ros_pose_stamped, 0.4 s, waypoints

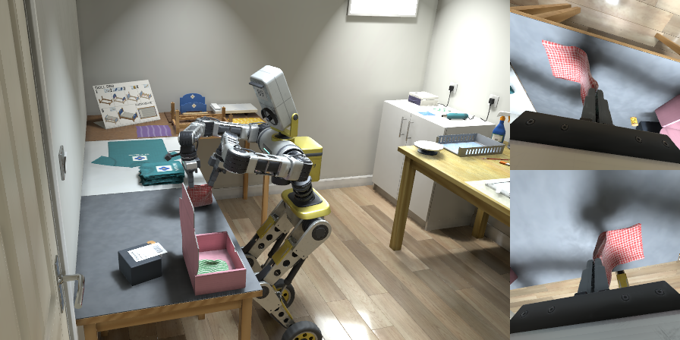R 451 7 140, -8 0 -100, 2 -100 0, 2. L 363 4 138, 37 1 -93, -3 100 0, 2. Base. Camera 765 1812 955, -29 -88 -38, -95 30 4
right_pose: {position: {x: 0.4506, y: 0.0071, z: 0.1397}, orientation: {x: 0.999, y: 0.012, z: -0.038, w: 0.001}}
right_gripper: {position: 0.0021}
left_pose: {position: {x: 0.3631, y: 0.0037, z: 0.1378}, orientation: {x: -0.014, y: 0.981, z: 0.002, w: 0.191}}
left_gripper: {position: 0.0022}
base: {forward: 0.0000, left: 0.0000, turn_left: 0.000}

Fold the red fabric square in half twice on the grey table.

right_pose: {position: {x: 0.4465, y: -0.0368, z: 0.1137}, orientation: {x: 0.998, y: 0.046, z: -0.038, w: 0.002}}
right_gripper: {position: 0.0000}
left_pose: {position: {x: 0.3609, y: -0.0528, z: 0.1115}, orientation: {x: -0.048, y: 0.981, z: 0.011, w: 0.189}}
left_gripper: {position: 0.0028}
